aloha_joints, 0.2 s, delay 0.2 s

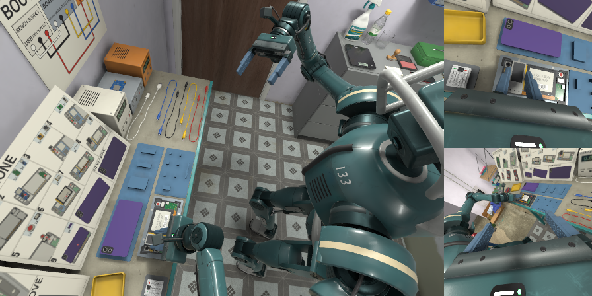R joints 57 54 -17 117 -64 80 9, 396 -154 338, 17 86 -48, 82 -39 -41, 110. L joints 70 70 -89 128 -148 73 86, 464 308 42, 62 18 -76, 28 -96 0, 30. Torso joints 380. Base. Camera 339 368 750, 10 -52 -85, -91 -39 14
[1.220, 1.219, -1.562, 2.226, -2.581, 1.271, 1.500, 0.27, 0.987, 0.943, -0.300, 2.040, -1.123, 1.400, 0.163, 1.00, 0.380, 0.000, 0.000, 0.000]

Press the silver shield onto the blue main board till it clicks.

[1.213, 1.220, -1.565, 2.220, -2.584, 1.267, 1.496, 0.25, 0.988, 0.943, -0.300, 2.041, -1.124, 1.400, 0.164, 1.00, 0.380, 0.000, 0.000, 0.000]
